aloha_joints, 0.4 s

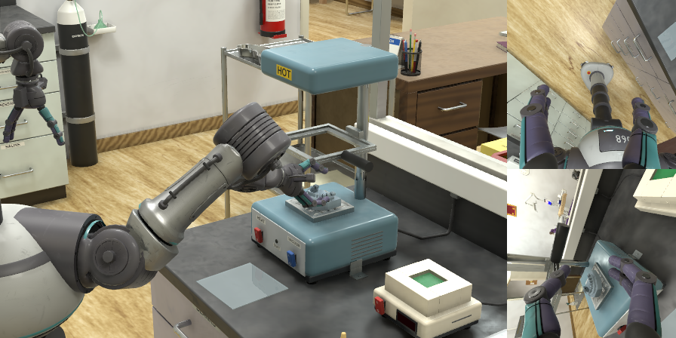R joints 152 43 7 111 -138 -58 -85, 421 -398 218, 67 -63 -39, -55 -7 -83, 41, tips 0 -29 96, 8 23 97, -8 23 96. L joints 145 23 65 85 139 96 -37, 306 92 312, 0 0 -100, 0 -100 0, 83, tips 0 50 96, 8 -49 97, -8 -49 97. Torso joints 357. Camera -948 -613 806, 90 22 -37, 24 -97 -1
[2.530, 0.399, 1.127, 1.477, 2.421, 1.682, -0.648, 1.00, 0.000, 0.050, 0.096, 0.008, -0.049, 0.097, -0.008, -0.049, 0.097, 2.658, 0.743, 0.117, 1.932, -2.405, -1.020, -1.484, 0.49, 0.000, -0.029, 0.096, 0.008, 0.023, 0.097, -0.008, 0.023, 0.096, 0.357]

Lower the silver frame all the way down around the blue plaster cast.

[2.530, 0.399, 1.127, 1.477, 2.421, 1.682, -0.648, 1.00, 0.000, 0.050, 0.096, 0.008, -0.049, 0.097, -0.008, -0.049, 0.097, 2.576, 0.750, 0.240, 1.588, -2.175, -0.900, -1.438, 0.45, 0.000, -0.025, 0.096, 0.008, 0.024, 0.097, -0.008, 0.024, 0.096, 0.357]
